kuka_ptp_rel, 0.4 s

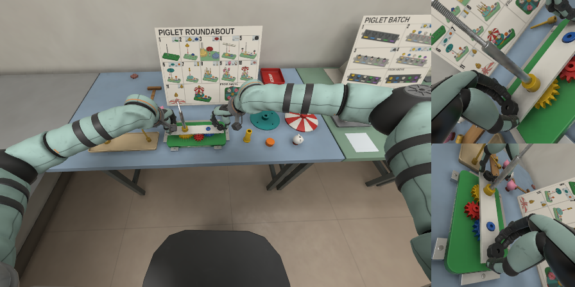R joints 89 44 -85 92 87 -46 31, 551 -10 57, -1 -1 -100, 57 82 -1, 26, tips 14 20 105, 21 58 105, 6 59 105. L joints 56 56 -50 113 65 -89 86, 540 180 55, -1 1 -100, -100 9 1, 26, tips 12 -20 104, 20 -58 105, 5 -59 105. Torso joints 193. Base. Head 1 46. Camera 170 2 518, 54 1 -84, 2 -100 0

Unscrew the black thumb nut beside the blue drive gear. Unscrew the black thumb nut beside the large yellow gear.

R: PTP_REL {A1 0.81, A2 -7.12, A3 0.59, A4 4.84, A5 -14.32, A6 -35.56, A7 71.45}
R: GRIP(30.9)
R: SET_thumb({thumb_x -1.2, thumb_y -0.7, thumb_z 0.0})
L: PTP_REL {A1 0.92, A2 3.93, A3 1.14, A4 -11.32, A5 29.00, A6 22.12, A7 -70.57}
L: GRIP(30.0)
L: SET_index({index_x 0.0, index_y -1.0, index_z 0.0})
